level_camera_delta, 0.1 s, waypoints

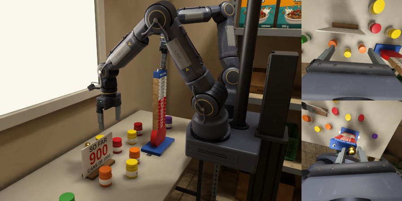R 63 194 1205, -11 99 1, 14 0 99, 36. L -170 404 976, 0 100 0, 46 0 89, 107. Base. Camera 626, 0 30 95, 100 -1 0

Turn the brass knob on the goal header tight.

R501500500499499492500 L500500500500500501500 B500500500
